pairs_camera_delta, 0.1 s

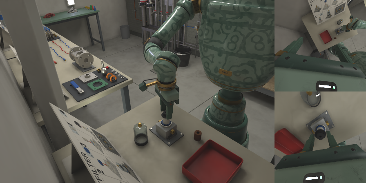R 114 81 746, 8 82 56, -32 -51 80, 42. L 258 -173 270, -29 84 46, 3 -48 88, 110. Base. Camera 612, -8 -82 -56

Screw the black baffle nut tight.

R: position x=+0 y=+0 z=+0 rotation rx=-1.1 ry=-10.4 rz=-6.8 grip=-24 | base forward=+0 left=+0 turn_left=+0.0
